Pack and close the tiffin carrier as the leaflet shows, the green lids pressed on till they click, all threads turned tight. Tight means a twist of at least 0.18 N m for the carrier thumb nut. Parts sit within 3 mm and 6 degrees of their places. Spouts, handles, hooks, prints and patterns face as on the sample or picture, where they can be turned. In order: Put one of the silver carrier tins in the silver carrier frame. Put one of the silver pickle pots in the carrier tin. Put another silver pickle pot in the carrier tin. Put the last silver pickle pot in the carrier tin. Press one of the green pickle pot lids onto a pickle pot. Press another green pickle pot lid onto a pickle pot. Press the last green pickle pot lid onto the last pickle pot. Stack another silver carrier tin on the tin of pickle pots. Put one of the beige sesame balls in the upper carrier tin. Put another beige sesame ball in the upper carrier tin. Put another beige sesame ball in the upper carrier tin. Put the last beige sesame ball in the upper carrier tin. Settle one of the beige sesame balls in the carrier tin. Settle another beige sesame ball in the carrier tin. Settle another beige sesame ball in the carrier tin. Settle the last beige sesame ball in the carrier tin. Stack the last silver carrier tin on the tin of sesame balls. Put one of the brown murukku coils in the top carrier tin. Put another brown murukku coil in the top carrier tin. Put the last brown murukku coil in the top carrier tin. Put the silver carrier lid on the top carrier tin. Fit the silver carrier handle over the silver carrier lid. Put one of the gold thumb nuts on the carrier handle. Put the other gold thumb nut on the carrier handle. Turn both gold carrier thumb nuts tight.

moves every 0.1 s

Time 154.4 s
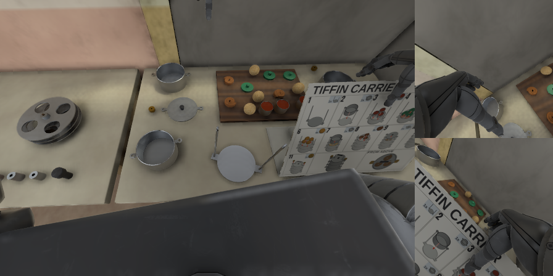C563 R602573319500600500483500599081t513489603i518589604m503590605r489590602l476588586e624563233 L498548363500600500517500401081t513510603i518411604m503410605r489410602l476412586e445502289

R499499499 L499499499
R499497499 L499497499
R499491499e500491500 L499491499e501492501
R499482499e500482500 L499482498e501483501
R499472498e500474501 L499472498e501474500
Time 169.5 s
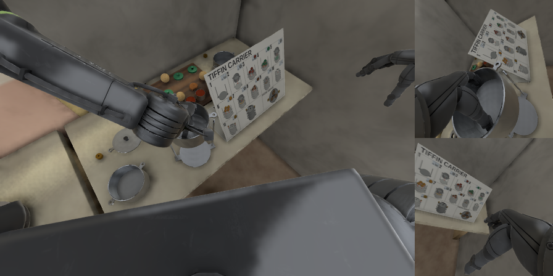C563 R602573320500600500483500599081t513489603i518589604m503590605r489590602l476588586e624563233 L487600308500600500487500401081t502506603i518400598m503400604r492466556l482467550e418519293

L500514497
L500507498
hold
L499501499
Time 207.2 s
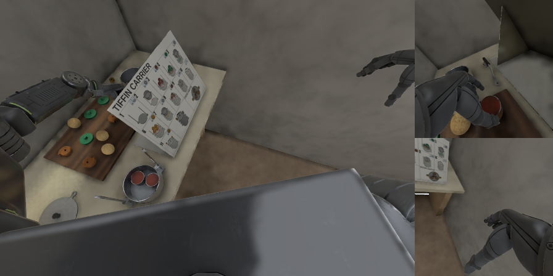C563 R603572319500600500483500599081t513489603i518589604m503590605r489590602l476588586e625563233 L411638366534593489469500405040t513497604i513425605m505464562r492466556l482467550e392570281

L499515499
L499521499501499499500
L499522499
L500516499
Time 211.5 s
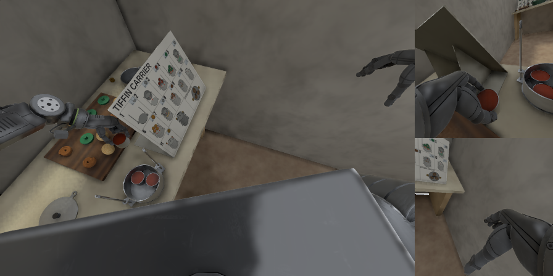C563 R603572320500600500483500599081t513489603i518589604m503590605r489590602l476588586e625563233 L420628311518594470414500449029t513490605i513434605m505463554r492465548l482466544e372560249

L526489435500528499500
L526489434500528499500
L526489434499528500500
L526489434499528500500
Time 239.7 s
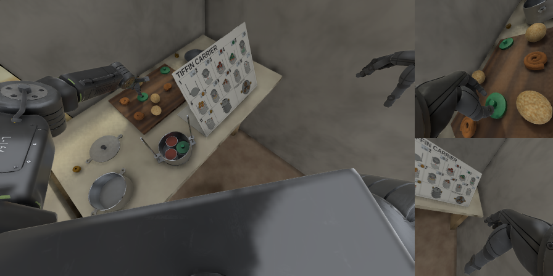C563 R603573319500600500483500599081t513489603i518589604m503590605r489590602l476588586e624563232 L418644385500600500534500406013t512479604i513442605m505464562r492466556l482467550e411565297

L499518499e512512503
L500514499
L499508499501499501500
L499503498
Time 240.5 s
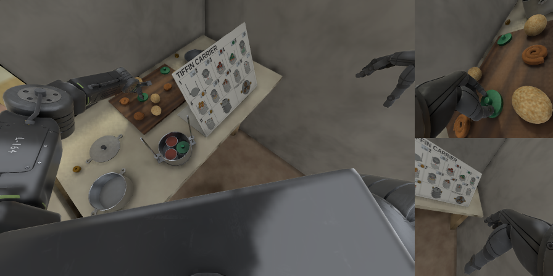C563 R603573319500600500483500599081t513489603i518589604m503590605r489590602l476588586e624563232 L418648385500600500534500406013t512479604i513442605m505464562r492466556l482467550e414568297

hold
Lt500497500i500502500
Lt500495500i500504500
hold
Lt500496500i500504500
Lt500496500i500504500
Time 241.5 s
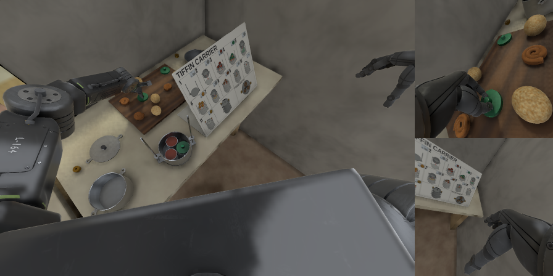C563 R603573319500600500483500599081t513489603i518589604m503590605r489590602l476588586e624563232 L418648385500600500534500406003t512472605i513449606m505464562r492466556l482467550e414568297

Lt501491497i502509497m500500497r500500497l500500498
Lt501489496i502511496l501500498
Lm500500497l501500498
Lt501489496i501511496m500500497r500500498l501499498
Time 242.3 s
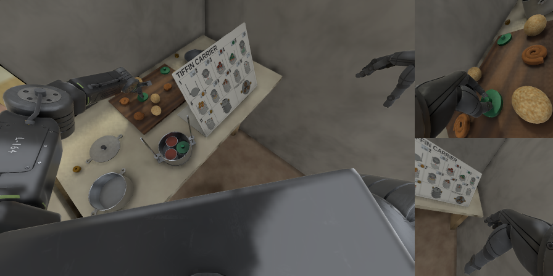C563 R603573319500600500483500599081t513489603i518589604m503590605r489590602l476588586e624563232 L418648385500600500534500406002t513471604i513450605m505463556r492467551l482467546e414568297

L499498499
L500489498
L502478495m500499498r500499498l500499498
L510467483
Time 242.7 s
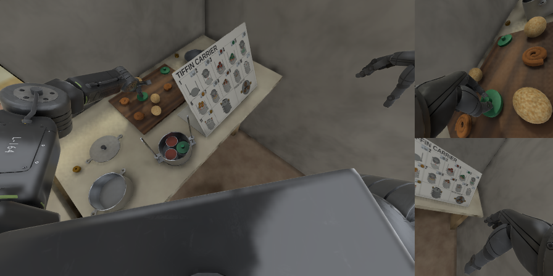C563 R603573319500600500483500599081t513489603i518589604m503590605r489590602l476588586e624563232 L418646385500600500534500406002t513471604i513450605m505463554r492466549l482466545e413567297

L519459469500501500500
L529458455
L535459446r500499499e465459481
L539462441500501499500e471464480
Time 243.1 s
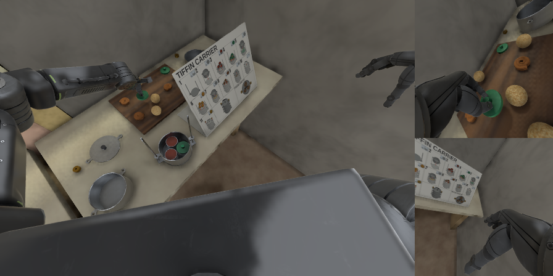C563 R603573319500600500483500599081t513489603i518589604m503590605r489590602l476588586e625563232 L425634375499600500534501406002t513471604i513450605m505462553r492466548l482465543e402555293

L540465439500502499500e477469482
L542471437e482475484
L542478435499502500500e488481488
L544489434
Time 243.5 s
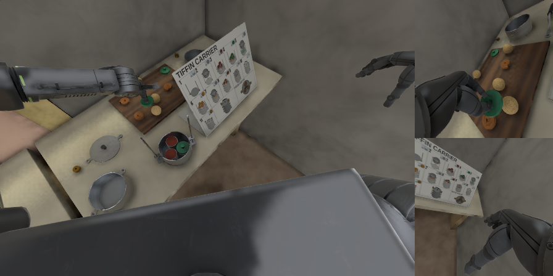C563 R603573319500600500483500599081t513489603i518589604m503590605r489590602l476588586e625563233 L438625357500600501532501405002t513471604i513450605m505462553r492465547l482465543e396546287

L544499433499502500500
L544508433e503505504
L544514433499502499500e509512509
L543517435e517514515
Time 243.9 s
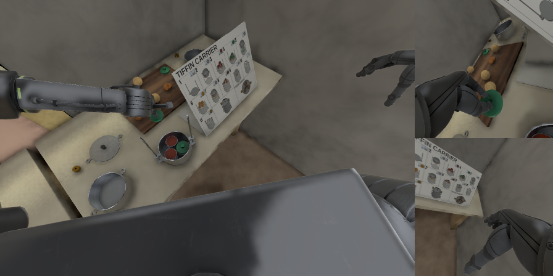C563 R603573320500600500483500599081t513489603i518589604m503590605r489590602l476588586e625563233 L451625337499600501531501405002t513471604i513450605m505462553r492465547l482465543e396546288

L540518440e525510520
L531517453e524507519
L520516468499501500500e521507515
L511512481e515504510
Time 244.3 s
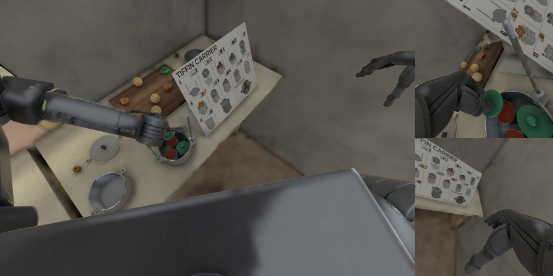C563 R602573320500600500483500599081t513489603i518589604m503590605r489590602l476588586e624563233 L461631321500600500530501405002t513471604i513450605m505462553r492465547l482465543e402550293

L505509490e510500507
L502505494e510495506
Le509492505
L500501498
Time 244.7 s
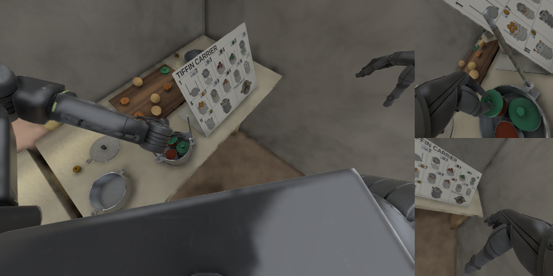C563 R602573320500600500483500599081t513489603i518589604m503590605r489590602l476588586e624563233 L463633319500600500529500404002t513471604i513450605m505462553r492465547l482465543e406549295

hold
hold
hold
L500504498502500500500
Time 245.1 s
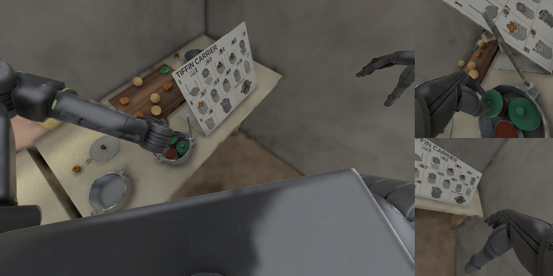C563 R602573320500600500483500599081t513489603i518589604m503590605r489590602l476588586e624563233 L463633319500600500529500404002t513471604i513450605m505462553r492465547l482465543e406548295

L500509497
L499514498502500500500
L498516500
L497515501
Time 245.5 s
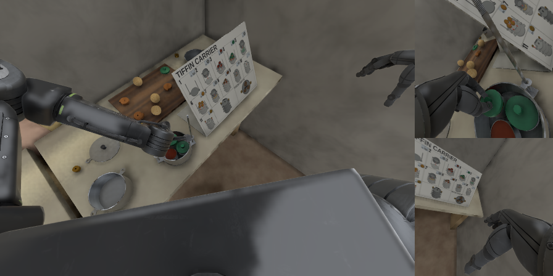C563 R602573320500600500483500599081t513489603i518589604m503590605r489590602l476588586e624563233 L463637319500600501529502404002t513471604i513450605m505462553r492465547l482465543e407551296

L498513501
L498511500
L499509499
L499507499
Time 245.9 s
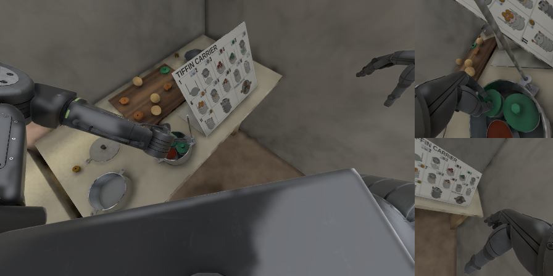C563 R602573320500600500483500599081t513489603i518589604m503590605r489590602l476588586e624563233 L462641319500600502529502404002t513471604i513450605m505462553r492465547l482465543e407554296

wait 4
Lt500494498i501505498
Lt500501500i500501500
Li500499500
Lt500502500i500499500
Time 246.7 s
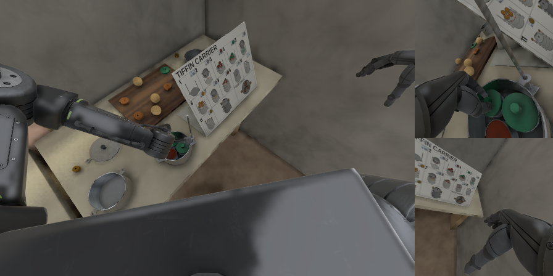C563 R602573320500600500483500599081t513489603i518589604m503590605r489590602l476588586e624563233 L462641319500600502529502404005t513473604i513448605m505462553r492465547l482465543e407555296

Lt500502500i500498500
Lt500503500i500497500
Lt500506500i499494500m500501503r500501503l500500501
Lt500506500m500502504l500501504
Lm500501507r500501506
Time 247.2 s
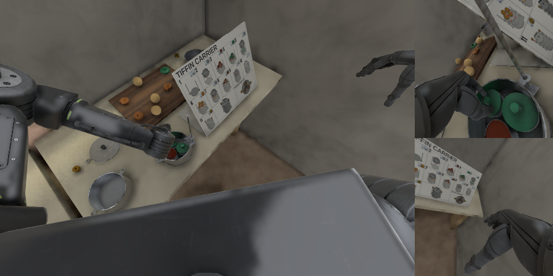C563 R602573320500600500483500599081t513489603i518589604m503590605r489590602l476588586e624563233 L462641319500600502529502404012t512479604i513444605m505464556r492466550l482466545e407555296

Li500497500l500501502
Ll500500501
Lm500500502r500500502l500500501
Li500497500m500500502l500500502
Li500497501r500500502l501501503
L499501499
L500503499i499496501e504500502
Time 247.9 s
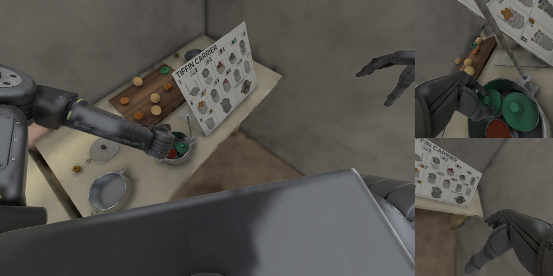C563 R602573320500600500483500599081t513489603i518589604m503590605r489590602l476588586e624563233 L462641319500600502529502404014t512480604i513442605m505464562r492466555l482467550e407555296

L500506499
L500508499
L499509499i500497500
L499511499
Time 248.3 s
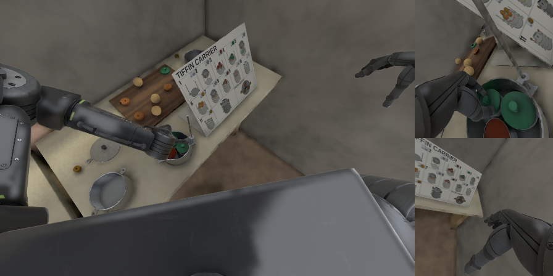C563 R602573320500600500483500599081t513489603i518589604m503590605r489590602l476588586e624563233 L462643320500600502529502404014t512479604i512441605m505464562r492466556l482467550e408556297

L498514500
L498516500t501501501m500500501
L498516500
L498516500t501499500i501502500
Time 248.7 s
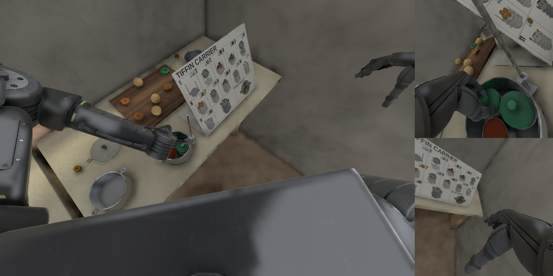C562 R602573320500600500483500599081t513489603i518589604m503590605r489590602l476588586e624563234 L462643320500600503529503404014t512478604i512441605m505464562r492466556l482467550e408556298

L498516501499500500500t501494499i501508498m500500498r500500498l500500499
Lt502490498i502513497m500500497l500500498
Lt502488498i502514497r500500497
Lt503485497i503516496m500500497l501500498
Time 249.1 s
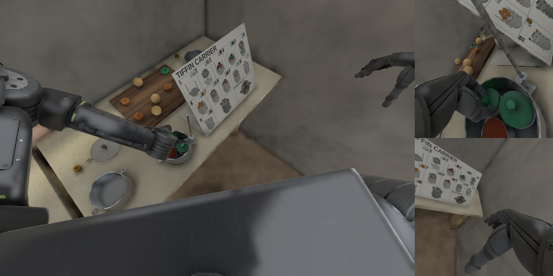C562 R602573320500600500483500599081t513489603i518589604m503590605r489590602l476588586e624563234 L463643320500600503529502404011t511478603i513445604m505464560r492466553l482467548e407556298

Lm500500497r500500498l501500498
Lt503487497i502511497r500500498
L497512501t502488498i501509498
L497507500t501495500i500503500m500500502r499500501l500500501
L497502500t501502501i500496501m500501503r499499503l500500503
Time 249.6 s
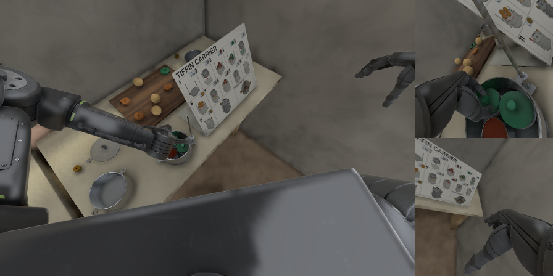C563 R602573320500600500483500599081t513489603i518589604m503590605r489590602l476588586e624563234 L462643320500600502529502404011t512478603i513445604m506464557r492466551l483467546e407556297

L497499500t501505501i499493501m500501503r500500503
L498495500t501506501i499492501m500500502r500500503e501495501
L499491499t501506501i499492501m500500502l500500501e500492501
L499486499t500505501i499492501e500487501
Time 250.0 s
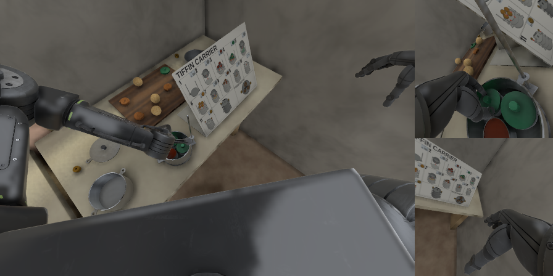C563 R602573320500600500483500599081t513489603i518589604m503590605r489590602l476588586e624563233 L462642319500600502529502404017t513483604i513441605m506464561r492466555l483467549e407555296

L499483499t500501500i499493500m500499501
L499484499t500499500i500496500m500499501
L499488499i500501500
L499492499i501503500
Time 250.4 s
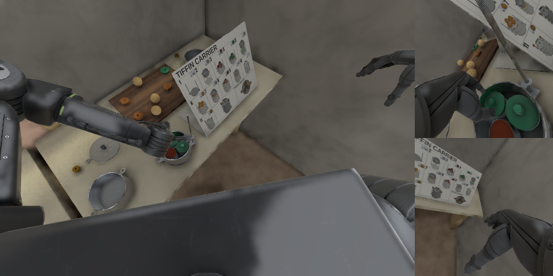C563 R602573320500600500483500599081t513489603i518589604m503590605r489590602l476588586e624563233 L462637319500600502529502404022t513484605i512435605m506464562r492466555l482467550e407551296

L499495499
Li500502500
L500498499
hold
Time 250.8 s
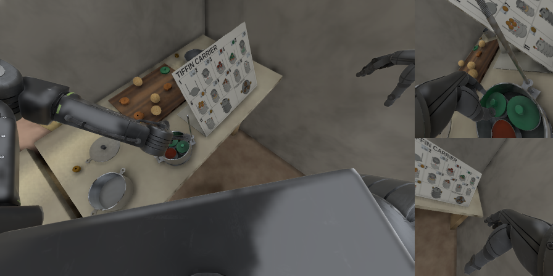C563 R602573320500600500483500599081t513489603i518589604m503590605r489590602l476588586e624563233 L462636319500600502529502404020t513483605i512438605m506464562r492466555l482467550e406550296

hold
hold
L498490499
L495480501
L484469507500499500500
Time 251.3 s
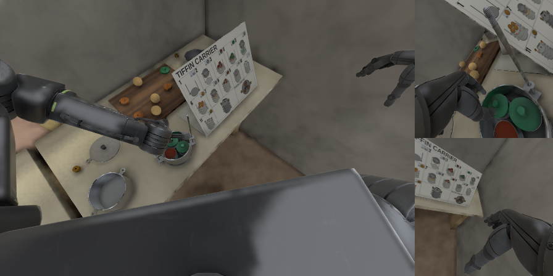C563 R602573320500600500483500599081t513489603i518589604m503590605r489590602l476588586e624563233 L462632319500600502529502404020t513483605i512438606m506464562r492466555l482467550e406548295

L472463514e473466478
L459462521500498500500e465465469
L449464526500498500500e463467463
L442470530500497499500e460481458
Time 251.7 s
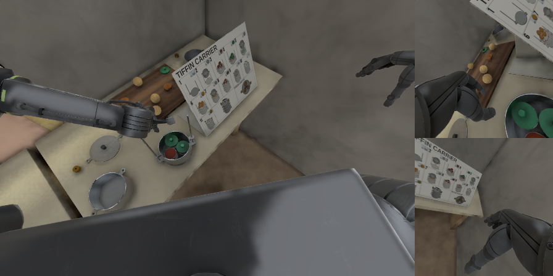C563 R602573320500600500483500599081t513489603i518589604m503590605r489590602l476588586e624563233 L450622326500600502531502405020t513483605i512438606m506464562r492466555l482467550e397539287

L439476532500497499500e458499455
L436487533500497500500e461514458
L435497534500497500500e467524463
L435510533500497501500e476525472
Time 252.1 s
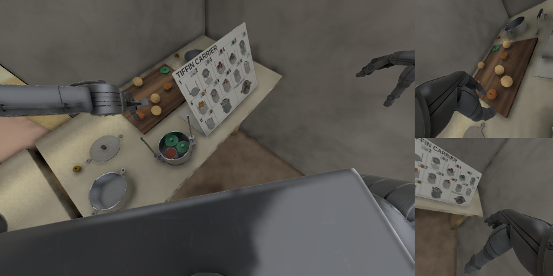C563 R603573320500600500483500599081t513489603i518589604m503590605r489590602l476588586e625563233 L432618337500600501534501406020t513483605i512438606m506464562r492466555l482467550e385540275

L436520532501497500500
L440526530501497501500e490524488
L444527528501497500500e495523495
L455524523
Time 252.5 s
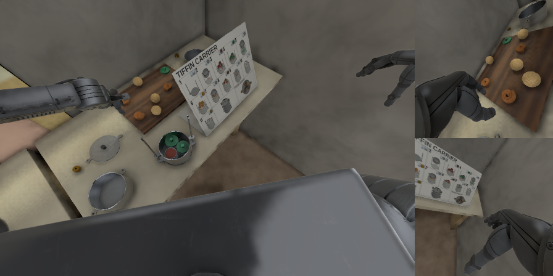C563 R603573320500600500483500599081t513489603i518589604m503590605r489590602l476588586e625563233 L414625346500600501536501407020t513483605i512438606m506464562r492466555l482467550e380547270

L465519517501498500500
L479512510
hold
L496502501
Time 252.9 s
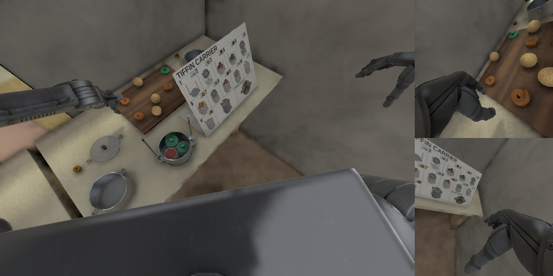C563 R603573320500600500483500599081t513489603i518589604m503590605r489590602l476588586e625563232 L407629350500600502537501407020t513483605i512438606m506464562r492466555l482467550e380551269

hold
hold
B501500499
B507496493
B519488481
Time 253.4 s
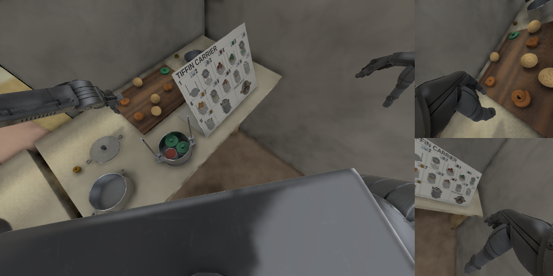C563 R603573320500600500483500599081t513489603i518589604m503590605r489590602l476588586e625563233 L407629350500600502538502407020t513483605i512438606m506464562r492466555l482467550e381551270

B532479468
L503501505499500501500 B542473457
L504502505 B548469451
B550467448
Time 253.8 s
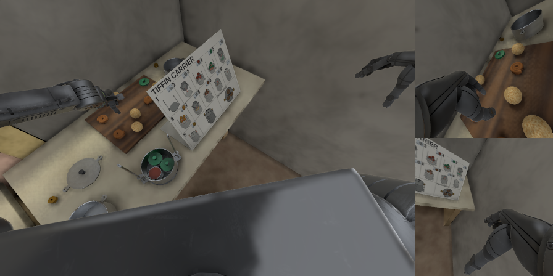C563 R603573320500600500483500599081t513489603i518589604m503590605r489590602l476588586e625563233 L407629350500600502537501407020t513483605i512438606m506464562r492466555l482467550e381551270

B548468451
B541473458
B531480468
L498498496 B518488481
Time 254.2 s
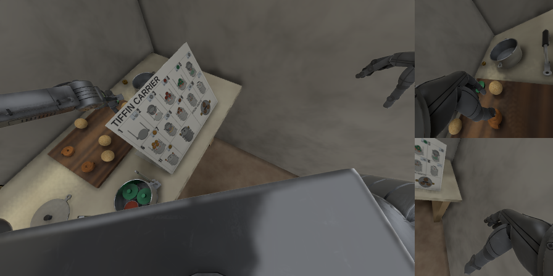C563 R602574319500600499483501599081t513489603i518589604m503590605r489590602l476588586e624563230 L407629349499600501538501407020t513483605i512438606m506464562r492466555l482467550e379551268

hold
hold
hold
hold
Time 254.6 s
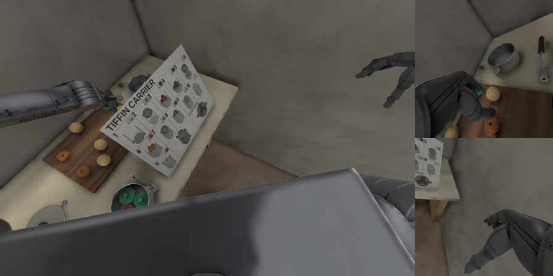C563 R602573319500600500483500599081t513489603i518589604m503590605r489590602l476588586e625563233 L407629350500600502538502407020t513483605i512438606m506464562r492466555l482467550e380551270

hold
hold
hold
hold
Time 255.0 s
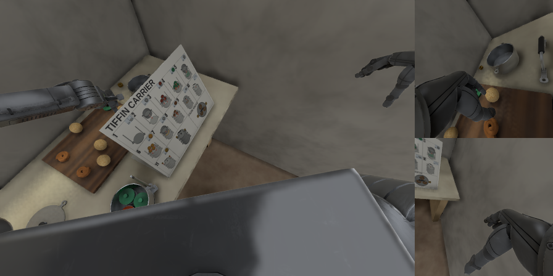C563 R602574319500600500483500599081t513489603i518589604m503590605r489590602l476588586e624563232 L407629350500600501538501407020t513483605i512438606m506464562r492466555l482467550e380551269

hold
hold
hold
hold
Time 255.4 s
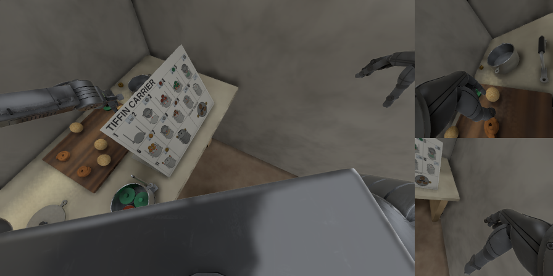C563 R603573320500600500483500599081t513489603i518589604m503590605r489590602l476588586e625563233 L407629350500600501538501407020t513483605i512438606m506464562r492466555l482467550e380551270

hold
hold
L493502504500498500500t500498500i500502500
L484505510500497500500t500492498i501509498m500500499r500500499
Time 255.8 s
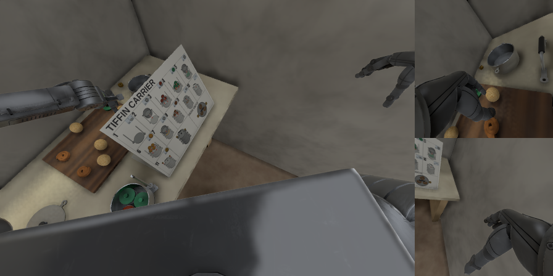C563 R603573320500600500483500599081t513489603i518589604m503590605r489590602l476588586e625563233 L407629350500600501538501407020t513483605i512438606m506464562r492466555l482467550e380551270

L472509520500494500500t500498500i500503500m499500500r500499500
L461513528500492500500t500494499i501506499r500500499
L453516534500490500500t501486496i502514496m500500498r500500498l500499498
L448517537500489500500t500498500i500503500m500500501r500501500l500500501
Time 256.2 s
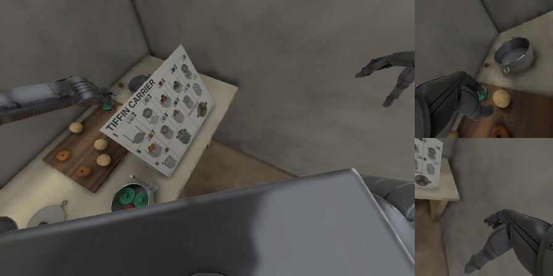C563 R603573320500600500483500599081t513489603i518589604m503590605r489590602l476588586e625563233 L397633358500600501544501410008t513475603i514447604m505464562r492466555l482467549e383553274

L448517537500489500500t500504501i499496501r500500501l500500501
L451516535500489500500e528520532
L463514527
L475512518501494501500
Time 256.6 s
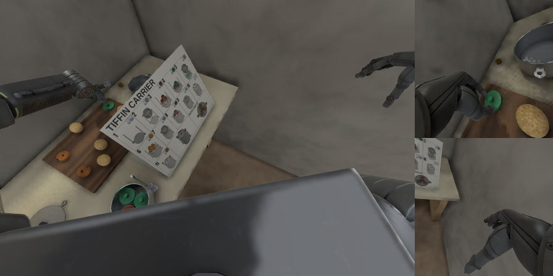C563 R603573319500600500483500599081t513489603i518589604m503590605r489590602l476588586e625563232 L382638368501600500554499416013t513479604i513443605m505464563r492466555l482467550e390559282

L486510509
L492507504
L496505501500499500500
hold
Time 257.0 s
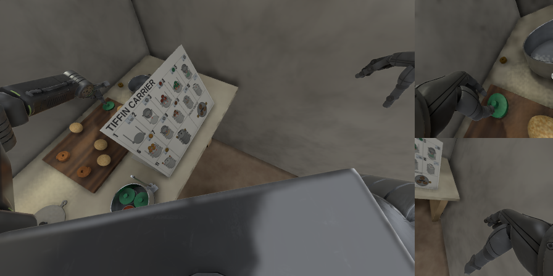C563 R603573319500600500483500599081t513489603i518589604m503590605r489590602l476588586e625563232 L379641371500600500556500417013t513479604i513443605m505464563r492466555l482467550e393562284

L499502500
hold
hold
hold
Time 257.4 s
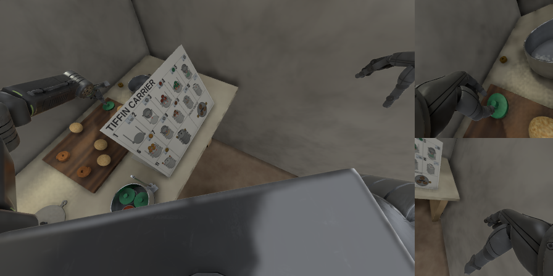C563 R603573319500600500483500599081t513489603i518589604m503590605r489590602l476588586e625563232 L378642371500600500556500417013t513479604i513443605m505464563r492466555l482467550e394563285

hold
L500507499
L500514500501500501500
L500519500
L500518500
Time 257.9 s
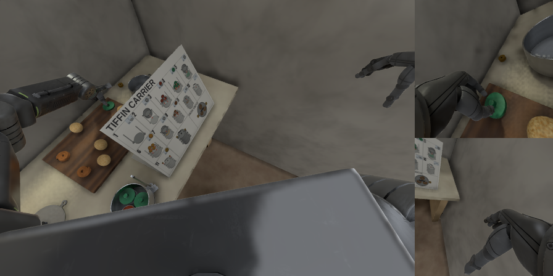C563 R603573319500600500483500599081t513489603i518589604m503590605r489590602l476588586e625563232 L378645372500600500556500417013t513479604i513443605m505464563r492466555l482467550e395565286

L500514499
L500507499500500500500
L500503498
hold
